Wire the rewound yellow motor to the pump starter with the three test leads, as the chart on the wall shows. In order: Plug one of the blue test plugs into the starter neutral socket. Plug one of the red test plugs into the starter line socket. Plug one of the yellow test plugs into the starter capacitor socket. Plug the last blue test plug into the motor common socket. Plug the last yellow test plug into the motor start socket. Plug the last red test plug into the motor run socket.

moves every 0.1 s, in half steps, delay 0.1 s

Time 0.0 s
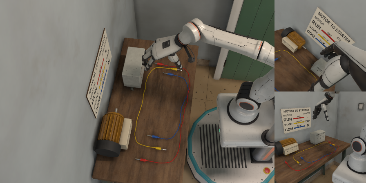C563 R516873473501600500400501501136t521485675i530648677m506649678r482650673l460647646e642815435

hold
Ri499500500m500498500
Ri497500500m500473498r500485502l500497502
Ri494500500m501437479r501441491l502469509
Ri493500499m502422446r502416458l509424494
Rm503443438r503428424l511413455
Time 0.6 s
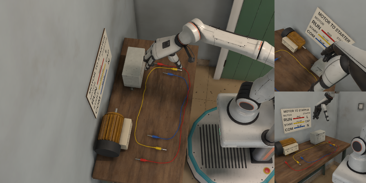C563 R516873473501600500400501501119t521485675i525648677m506602667r483610671l461628653e642815435

Rm502475455r501466433l506444432
Rm501495482r501493463l502483451
R500500500m500498491r501500491l499502478
Rm500500494r501500497l501501495
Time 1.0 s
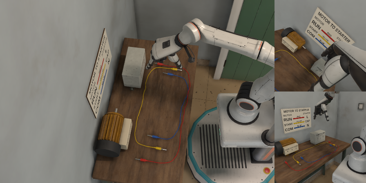C563 R516873473501600500400501501097t521484675i522643678m509562611r485557596l469554591e642815435

R500496500l501501496
R500484500l501500497e500484500
R502470501e500468500
R502456501e500458500
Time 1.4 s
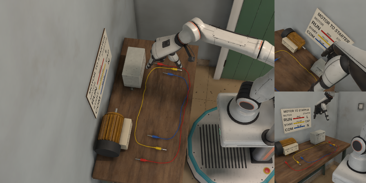C563 R516870473501600500400501501097t521484675i522643678m509562606r486557594l470555586e642814435

R500450500e500458500
R500448500e499458502
R502458501e500460500
R502460501e500460500
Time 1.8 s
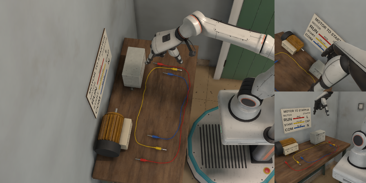C563 R516860473501600500400501501097t521484675i522643678m509562606r486557594l470555585e642804435

R500458500e500458500
R500458500e500458500
R500462500e500460500
R500462500e500460500
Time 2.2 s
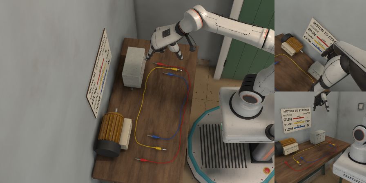C563 R516850473501600500400501501097t521484675i522643678m509562606r486557594l470555585e642795435

R502462501e500460500
R500466503e500458500
R500480500e500470500
R500494500
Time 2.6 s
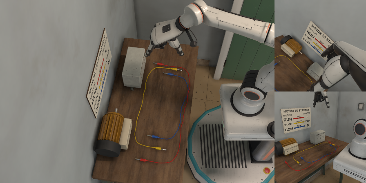C563 R516843474501600500400501501097t521484675i522643678m509562606r486557594l470555585e642786435

hold
hold
hold
hold
B499503500
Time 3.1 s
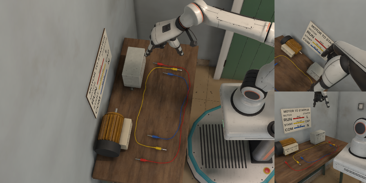C563 R516843473501600500400501501097t521484675i522643678m509562606r486557594l470555585e642785435

B496513500
B492527500
B489540500
B486549500
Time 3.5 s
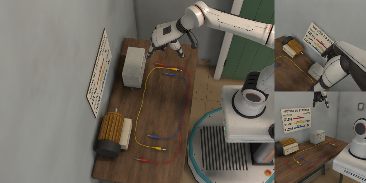C563 R517843468501600499400501501097t521484675i522643678m509562606r486557594l470555585e644785429

B485553500
B485552500
B486547500
B489539500
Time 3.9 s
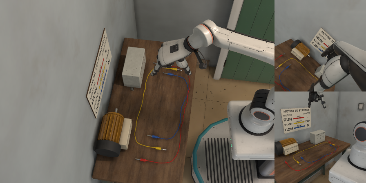C563 R524843445501600500400501501097t521484675i522643678m509562606r486557594l470555585e650785407

B493525500
hold
hold
hold
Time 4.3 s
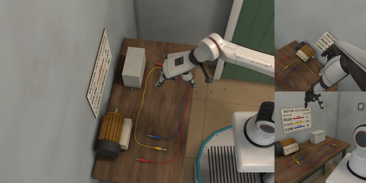C563 R527843432501600501400501501097t521484675i522643678m509562606r486557594l470555585e653785395

hold
hold
hold
hold
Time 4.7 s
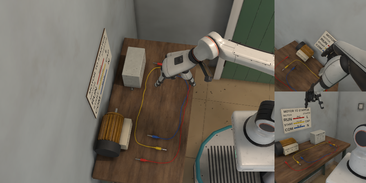C563 R527843434501600500400501501097t521484675i522643678m509562606r486557594l470555585e653785395

R487522535497522508500t500503501i499499500
R475548570496544517500t500508501i499494500
R473564586492552521500t500511501i500491500
R477570587491554523500t500512501i500493499
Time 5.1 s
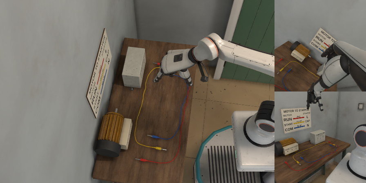C563 R524848441495600498402496517091t522487676i521638679m509562606r486557594l470555585e653785395

R485578587493554524500t499512500
R489586588493554524500t500512500i500495499
R497592584491550523500t500511500i500490500
R501598582491550523500t500511500i500490500
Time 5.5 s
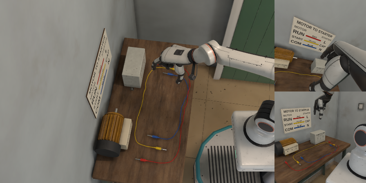C563 R519864459478597495418484555071t521503677i521630678m509562606r486557594l470555585e648784395

R508600579489548522500t500511500i500490500
R513602575489544522500t500510500i500490498
R517598569492538519500t500508497i500489493
R522592562493534517500t500508491i500488485
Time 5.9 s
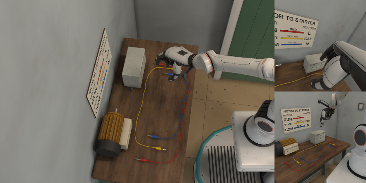C563 R518886475461592496445481581051t521516677i521617678m509562606r486557594l470555585e637782402

R528598561492534519500t501510484i502488481
R530606558490534517500t501507486i502490486
R532614555489534519500i502490493
R532616552489534519500t501506492i501491498
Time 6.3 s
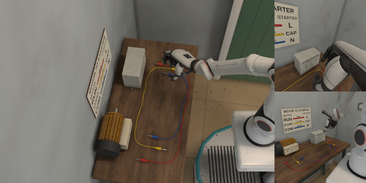C563 R522907488449586499469482593031t523529662i523600658m509562606r486557594l470555585e622783414

R535618544489532519500t502511494i501494499
R535612537491530520500t501511496
R536610533491528520500t501508499
R535610527492524519500t499497501i500495499m500500499r500500499l501500499
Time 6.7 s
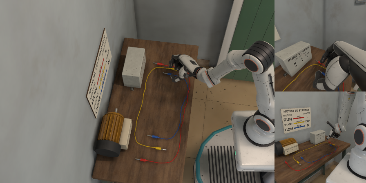C563 R528931498437578505493489599017t524538655i525592656m509562606r486557594l470555585e603793434

R531600522493520517500t500498500i500499500m500501500r500501500l501500500
R522562511495514511500t500499499i500498500m500501500
R509522501t501509497i501494498m500500497r500501498l500501498
Rt501503500i500501500m500500501r500500501l500500499
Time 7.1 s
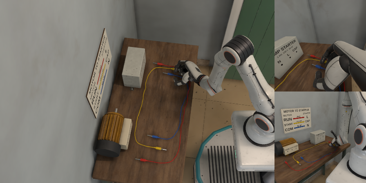C563 R533950503429570509508495600017t524538655i525591656m509562605r486557593l470555585e591809452

R501498498i500502500m500500501r500500501l500500501
Rt500498501l500499501
hold
hold
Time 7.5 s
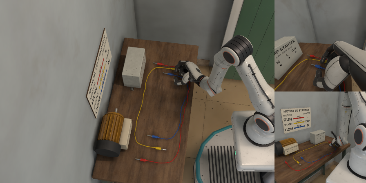C563 R534950503429570510509495599014t524542655i525591656m509562605r486557594l469555585e590809451

R501496498
hold
hold
hold
R491502513503502482500
